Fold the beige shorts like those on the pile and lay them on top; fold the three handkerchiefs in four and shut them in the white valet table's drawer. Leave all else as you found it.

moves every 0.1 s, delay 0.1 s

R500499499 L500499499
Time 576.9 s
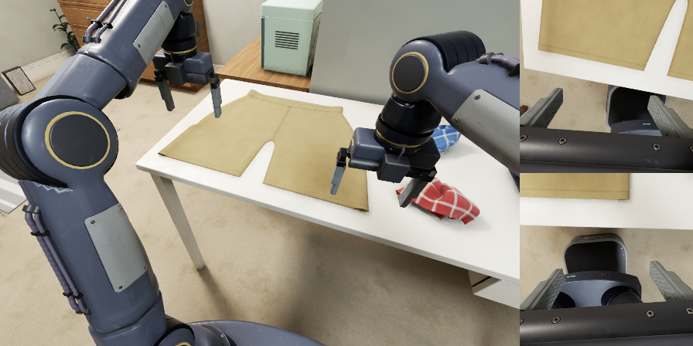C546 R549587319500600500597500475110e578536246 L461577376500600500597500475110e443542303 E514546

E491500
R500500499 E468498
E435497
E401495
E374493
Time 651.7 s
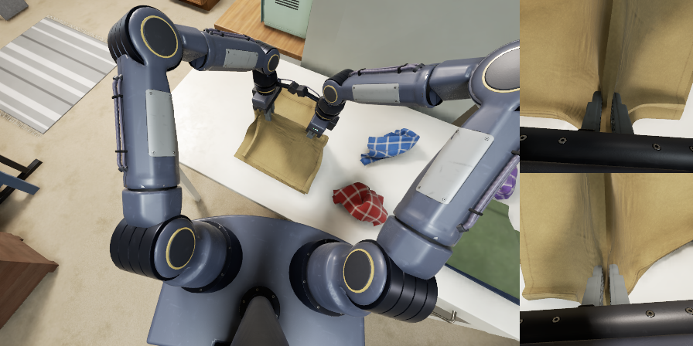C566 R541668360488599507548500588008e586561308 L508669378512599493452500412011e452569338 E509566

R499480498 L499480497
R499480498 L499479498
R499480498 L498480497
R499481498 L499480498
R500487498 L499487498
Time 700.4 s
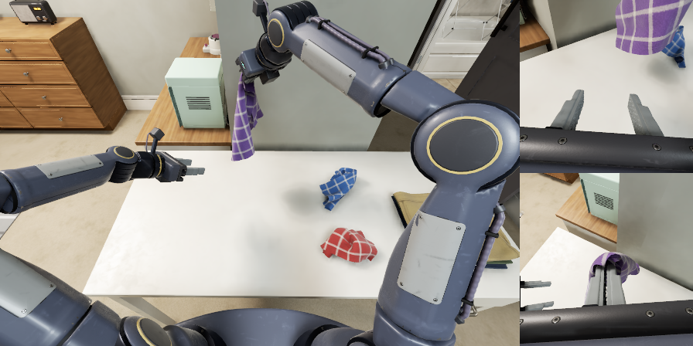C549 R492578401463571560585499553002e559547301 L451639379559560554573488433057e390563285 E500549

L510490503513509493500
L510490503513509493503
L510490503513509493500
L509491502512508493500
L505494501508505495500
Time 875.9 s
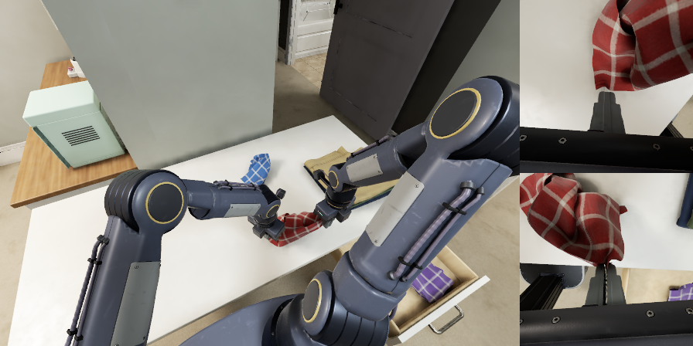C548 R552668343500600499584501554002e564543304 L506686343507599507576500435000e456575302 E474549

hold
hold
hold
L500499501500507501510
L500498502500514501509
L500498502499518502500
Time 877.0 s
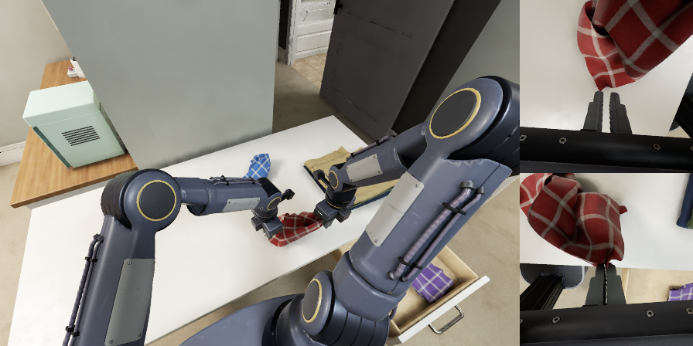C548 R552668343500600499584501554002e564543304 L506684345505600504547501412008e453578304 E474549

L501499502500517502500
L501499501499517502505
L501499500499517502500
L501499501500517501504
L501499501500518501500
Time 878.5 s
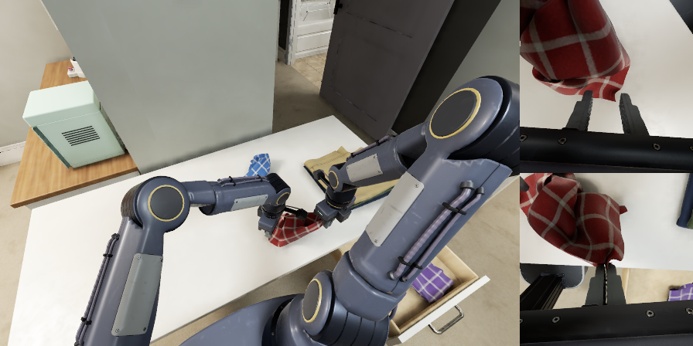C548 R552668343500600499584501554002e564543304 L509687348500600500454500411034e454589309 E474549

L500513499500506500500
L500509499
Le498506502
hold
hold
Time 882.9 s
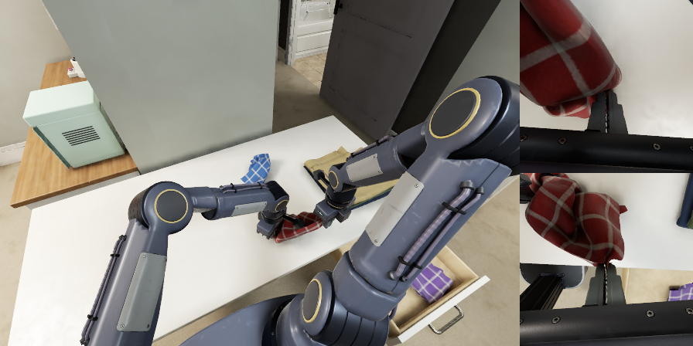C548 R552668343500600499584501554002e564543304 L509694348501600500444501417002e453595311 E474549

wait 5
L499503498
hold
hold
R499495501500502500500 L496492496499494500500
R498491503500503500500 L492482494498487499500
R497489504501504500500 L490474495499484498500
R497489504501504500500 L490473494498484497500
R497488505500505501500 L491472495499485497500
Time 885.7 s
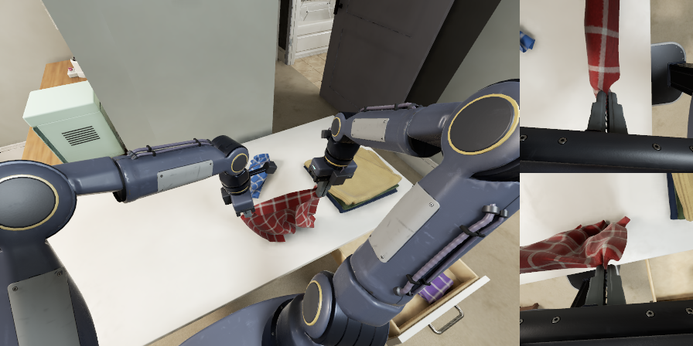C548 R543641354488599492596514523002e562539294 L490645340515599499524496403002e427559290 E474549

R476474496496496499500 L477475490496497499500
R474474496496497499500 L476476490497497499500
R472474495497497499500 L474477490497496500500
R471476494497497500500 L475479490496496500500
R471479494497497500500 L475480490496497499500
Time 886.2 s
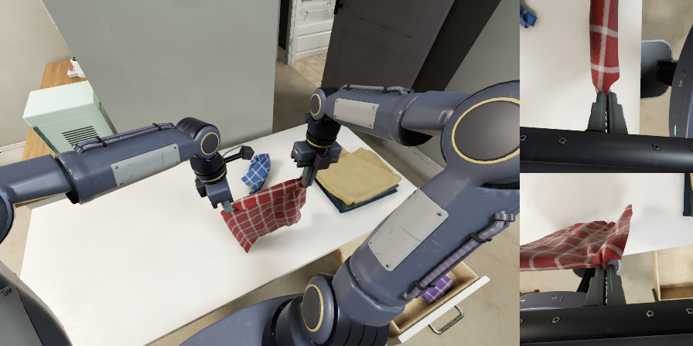C548 R530627353491599486595513528002e560538293 L478632335516599494530490405002e419553281 E474549

R471480494496496499500 L474482489497497499500
R472483493497496499500 L474485489497497499500
R473486493497497499500 L474487489497497499500
R473489493497498500500 L474489489497497499500
R473490493498498500500 L474490489
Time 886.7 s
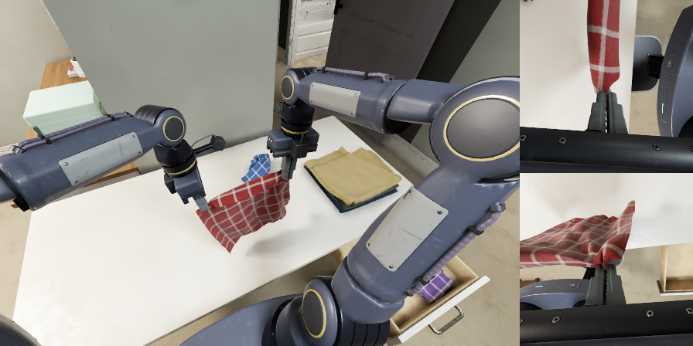C548 R517618350493598480593513533002e559539298 L466624331518598490535484408002e412550272 E474549

R473491493498498499500 L473491488498498499500
R473492492 L473491488498498499500
R471492492498498500500 L471491488498498500500
R470492491498498500500 L471492487498499500500
R470493490 L471493487498499499500
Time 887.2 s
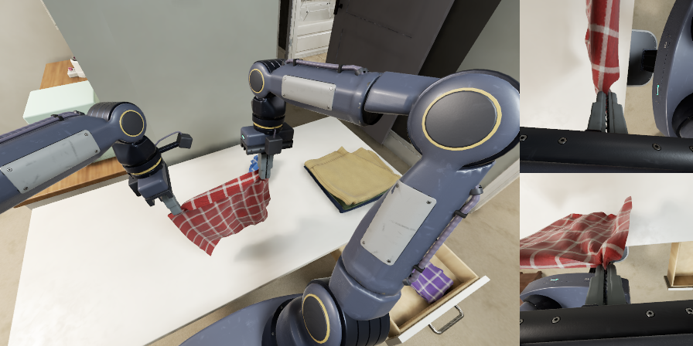C548 R502614347495597476593513535002e555540304 L452619326521597487538480410002e406547262 E474549

R470494490499499499500 L470494487498499499500
R469494489498498499500 L469495487498498500500
R469496489498498499500 L470496487498498500500
R468497489498498500500 L469496487498498499500
R470497489e484507516 L470497487498499499500
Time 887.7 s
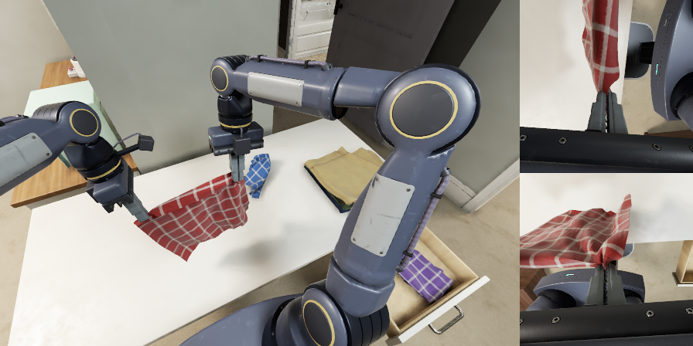C548 R484611342498596472592513538002e548542311 L434616319522596484540476412002e402546253 E474549

R482498492 L482498491499499500500
R494499496500500500500 L495499496
hold
R501500500
R501500500
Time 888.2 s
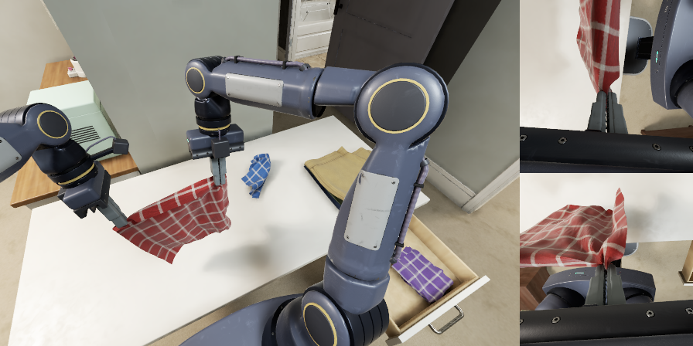C548 R476610339498596471591513539002e543543316 L426615316523596483541475413002e401545249 E474549

L500500499
R502500499
R502500500
hold
hold
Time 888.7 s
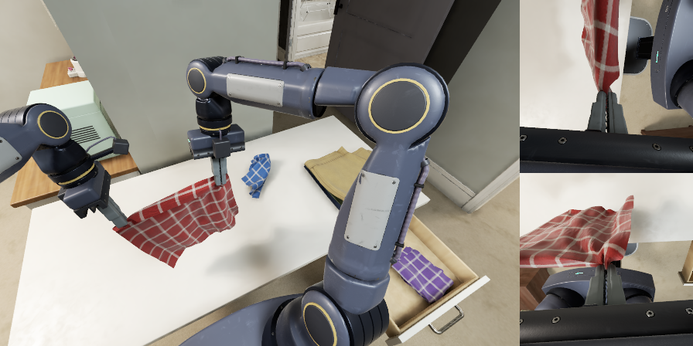C548 R476610339498596471591513539002e544543315 L426615316523596483541475413002e401545249 E474549

hold
E503500
E522500
E551500
E579500
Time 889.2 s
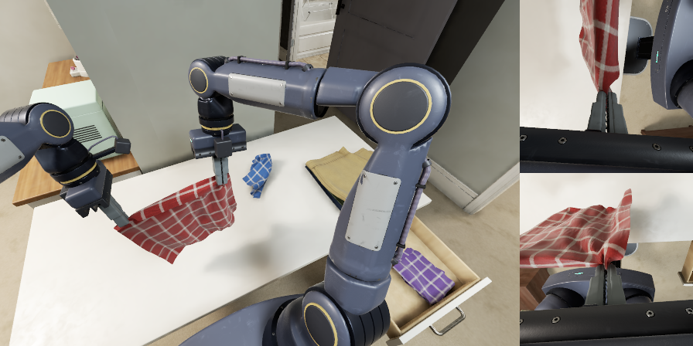C548 R477610340498596471591513538002e544543315 L426615316523596483541475412002e401545250 E475549

E592500
E582500
E554500
hold
hold
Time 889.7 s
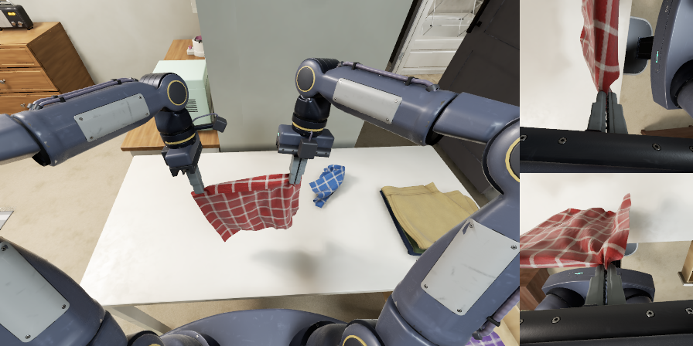C548 R522610339487596474599513498002e574543290 L466615338514596475502475403002e417545287 E498549

hold
hold
hold
hold
hold
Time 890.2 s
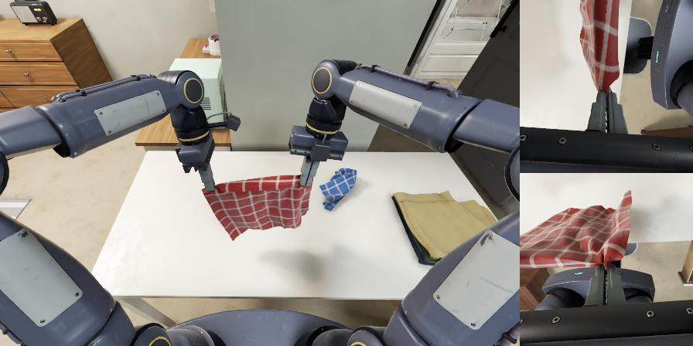C548 R526610338486596475599513495002e576543287 L470615339513596475499475403002e419545290 E500549

hold
R500501487 L500501487
R500503475 L499503476
R501504471 L499504473500500500500
R501506476 L499505477
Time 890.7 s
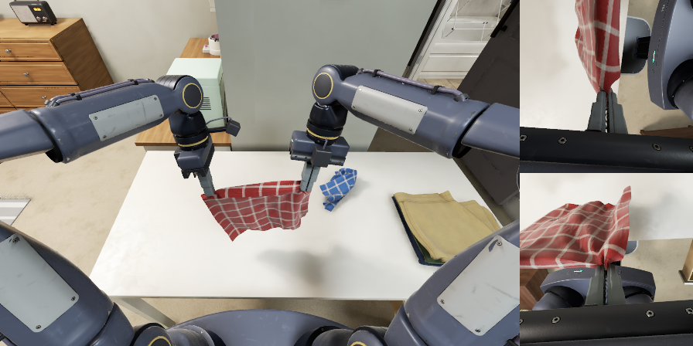C548 R526611333486596475599513495002e577542283 L470616334513596475499475403002e418544286 E500549

R500508482499500500500 L500508482499500500500
R500509487 L499509487
R501509492 L499509492
R501511495 L499510495
R500514500 L500513500
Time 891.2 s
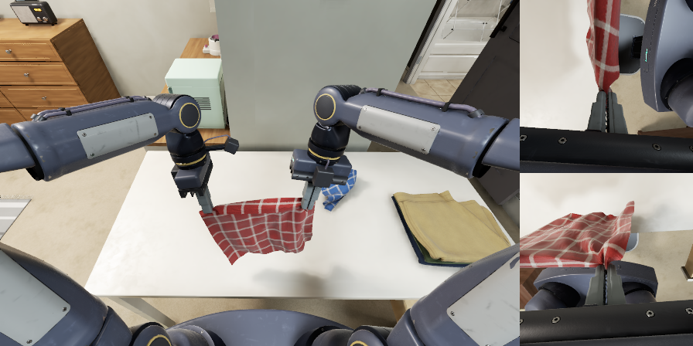C548 R526615325486596474599513495002e578540278 L469620326513596474499474403002e417542281 E500549

R500516505 L500516504
R501517508 L500518507
R501518509 L500519509
R501518509 L500518510
R500516509 L499516510
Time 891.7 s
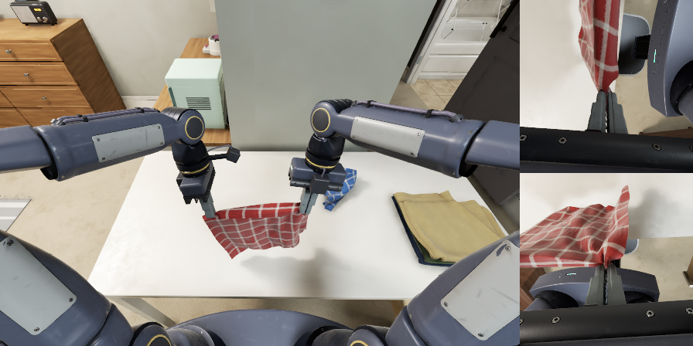C548 R526624328486596474599513495002e577542283 L470629329513596474499474404002e417544286 E500549

R500514510 L499514510
R500513511 L499513511
R501513512 L500512513e498510516
R501512513501500500500 L500512513501500500500e498511516
R500512513 L500512513
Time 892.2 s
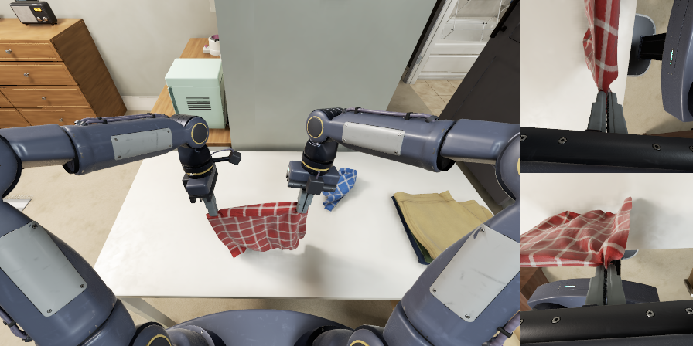C548 R526632334486596474599513495002e577545291 L469637335513596474499474404002e417549294 E500549

R500512514 L500511514
R500511515 L500511515
R501511514 L500511516
R501511514501500500500 L500511515501500500500
R500510515 L500510515
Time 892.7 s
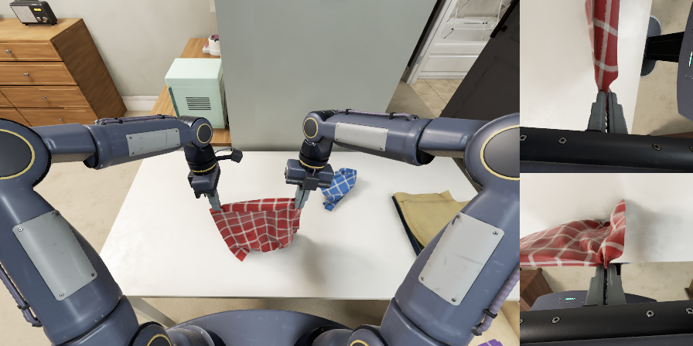C548 R526639342486596475599513495002e576550298 L470643343513596474499474403002e418554302 E500549

R500510515 L500510516
R500511515 L500510516
R500511515501500500500 L500511515
R500511514 L500511515501500500500
R500511514501500500500 L500510515
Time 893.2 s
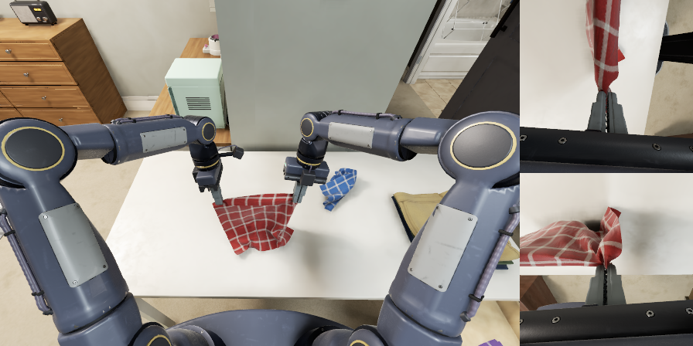C548 R526645350486596475599514495002e574555306 L470649352513596475498475403002e419560310 E500549

R500512514502500500500 L500511515502500500500
R501512514 L500512514
R501512513502500500500 L500512514502499500500
R501512513 L500512515
R500513514502500500500 L500512515502500500500
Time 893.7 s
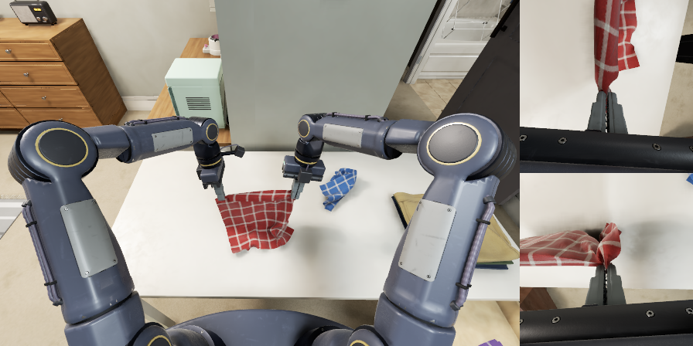C548 R526651358486596477599514496002e572560312 L470655360514596476498476403002e421565316 E500549

R500513514 L500512515
R500512514502500500500e499514512 L500511515502500501500
R500511514 L500510515
R501511514502500500500 L500510515502500500500
R501510515 L500510515
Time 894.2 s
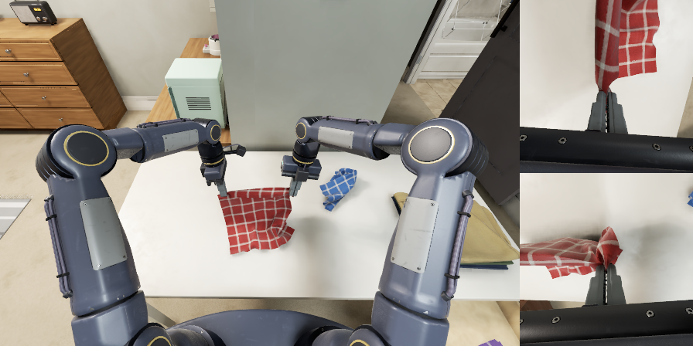C548 R526658366486597480599514496002e571567318 L470662369513597479499479402002e424572321 E500549

R500509515502500500500 L499508515502500500500
R500508515 L500507516
R500507515502500500500 L500506517502500500500
R500506516503500500500 L500505517503500500500
R500505517503500500500 L500504517503500500500
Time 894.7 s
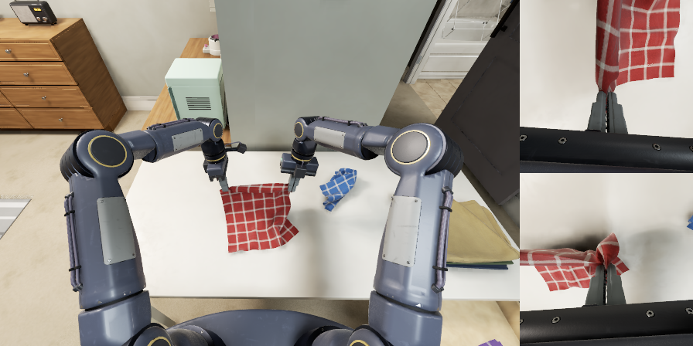C548 R527663374486597482599514496002e569573322 L470666377513597481498481402002e427578326 E500549

R500504517503500500500 L500504518503500500500
R500504518504500500500 L500503519504500500500
R500503518504500500500 L500502520504499500500
R501502517503500500500 L500501518503499500500
R501501511 L500501511502500500500
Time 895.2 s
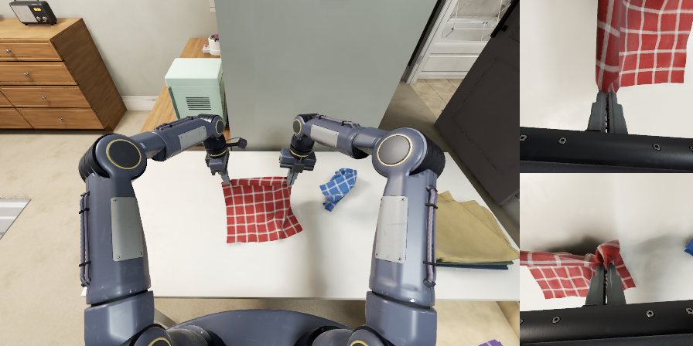C549 R527666383486598487599514497002e566578326 L470669387514598487498487401002e430583329 E500549

hold
hold
hold
hold
hold
R500499498501500500500 L500500498
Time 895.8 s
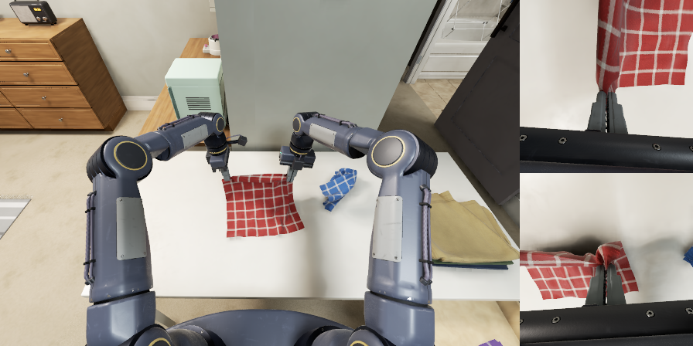C549 R527667387486598489599514498002e565579327 L470669391514598489499489401002e431585330 E500549

R501500494503500500500 L500500492502499500500
R502500490504499500500 L501500485504498500500
R502500487505498500500 L501499482505498500500
R502501486505498500500 L501500482505498500500
R502502487505498500500 L501501483505497501500
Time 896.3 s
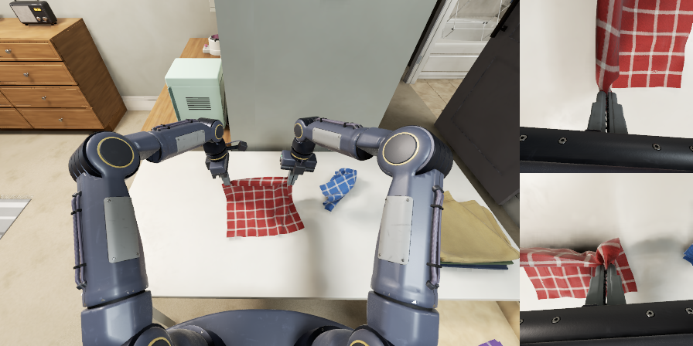C548 R527667384486599495599514500002e567575324 L471670386514599495501494400002e428580327 E500549

R502503487504498500500 L501502483505497501500
R502503487504498500500 L502502482504498500500
R502503486504499500500 L501503483504499500500
R502504486504499500500 L501504483504499500500
R502506486503498500500 L502505483503498500500e496493494
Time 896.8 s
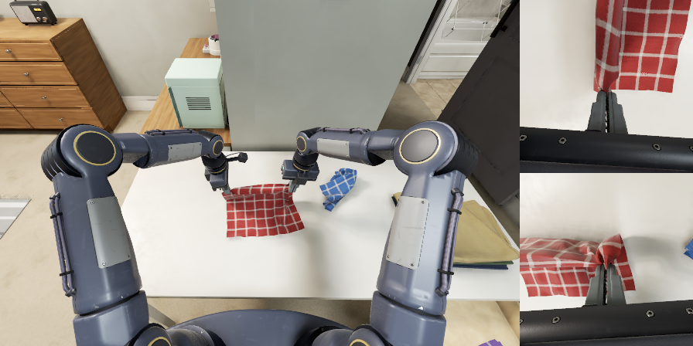C548 R528669377486599502599514504002e571569320 L471671377514599503504503400002e425572321 E500549

R502507487503498500500 L502506483503498500500
R502508487504499500500 L501506484503499501500
R502509486504499500500e505498497 L501507484504499501500
R501509486503498500500 L501508483504498500500
R501509487503498500500 L501508484503498500500
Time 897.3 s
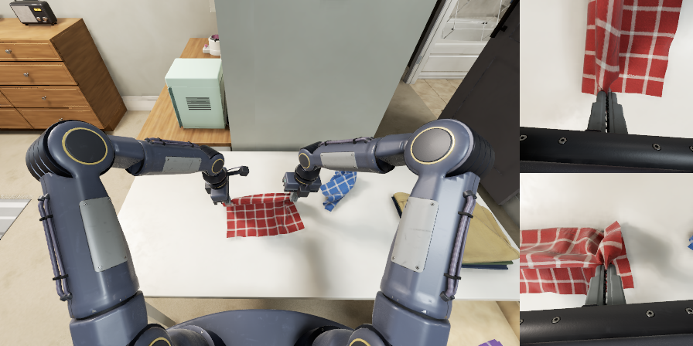C548 R529674370486599508599514508002e573566317 L472675369513599510507509401002e425567318 E500549

R501509487503499500500 L501508485503499500500
R502509486503499500500 L501509485503499501500
R502509486504499501500 L502509485504499501500
R502510487504499501500 L501509485504499501500
R502511487503500500500 L501509485503500500500
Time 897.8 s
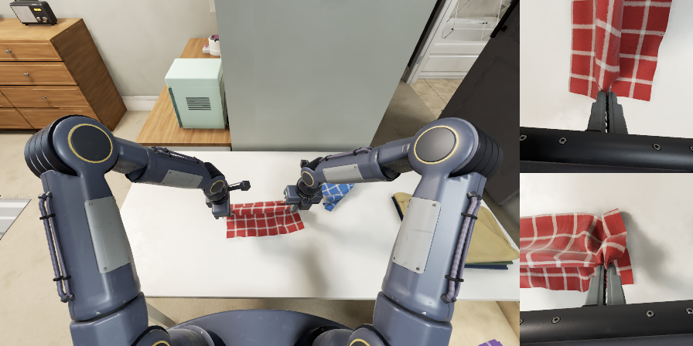C548 R530679364485598513598514511002e573564315 L473680362512598515509514401002e429563317 E500549

R501511487503500500500 L501510486503500500500
R501512487504500500500 L501511486503499500500
R502512487504499500500 L501511486504499501500
R502512487503499500500 L501512486504499501500
R501513487503500500500 L502512487504500501500
